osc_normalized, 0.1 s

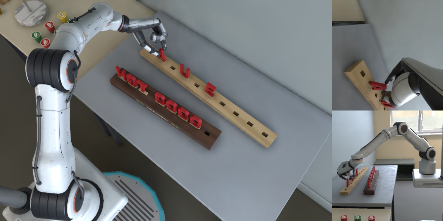R 728 219 105, 4 -65 -76, 100 0 5, 9, tips 21 44 177, 22 86 178, 9 62 105, -14 57 94, -31 55 85. Base. Camera 193 -308 1035, 31 30 -90, 66 -75 -2

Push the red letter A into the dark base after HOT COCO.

[-0.002, 0.001, -0.008, -0.003, 0.003, 0.000, 0.96, -0.001, 0.007, 0.000, -0.002, -0.008, 0.000, 0.000, 0.000, 0.000, 0.000, 0.000, 0.000, 0.000, 0.000, 0.000, 0.000, 0.000, 0.000]
